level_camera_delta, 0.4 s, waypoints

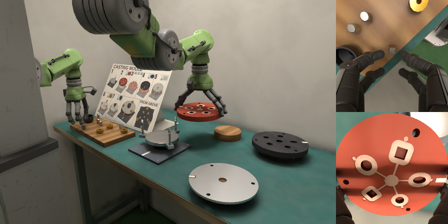R 117 281 877, 2 100 2, -87 1 49, 126, tips 18 -91 135, 18 91 135, -18 91 136, -18 -92 135. L -391 341 981, 0 100 -1, -5 -1 -100, 26, tips 18 21 147, 18 -21 147, -18 -21 147, -18 21 147. Base. Camera 406, -1 30 95, 100 2 0

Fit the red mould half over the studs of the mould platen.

R453496483499451499500t500510505i500487507m500481509r500521510 L501500501500500500499t500500499i500500500m500500500r500500500 B500499500
